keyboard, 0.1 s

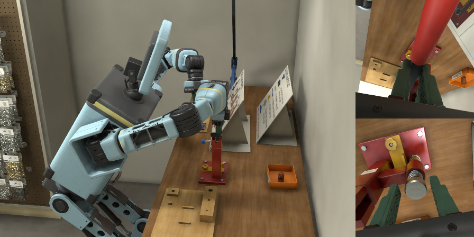R 150 874 1703, 0 100 0, 17 0 99, 44. L 70 825 1883, 4 87 -49, 100 1 10, 14. Base. Camera 1041, -1 42 91, 100 3 0

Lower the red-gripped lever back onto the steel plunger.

R> r8 L> x14
